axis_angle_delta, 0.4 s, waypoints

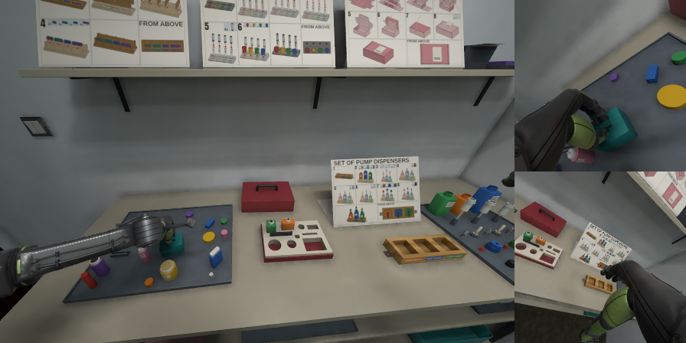R 333 -335 464, -1 0 -100, 100 0 -1, 96, tips 15 -12 123, 21 106 124, 4 106 125, -13 107 122, -28 104 102. L 473 404 74, 8 12 -99, -86 -50 -13, 7, tips 15 -35 124, 24 -57 125, 6 -58 125, -10 -42 56, -22 -42 51. Base. Head 10 30. Camera 111 16 605, 85 15 -50, 17 -99 0

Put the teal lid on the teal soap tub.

right thumb: 0.0 0.0 0.0; index: 0.0 0.0 0.0; ring: 0.0 0.0 0.0
left position: 0.1 0.3 -0.9; rotation: -0.90 0.43 0.00 7.5; gripper: 0.0; thumb: 0.1 -1.2 -0.4; index: -0.1 0.7 -0.2; middle: 0.0 0.6 -0.3; ring: 0.0 0.0 0.0; little: 0.1 0.0 0.0
base: 0.0 0.0 0.0
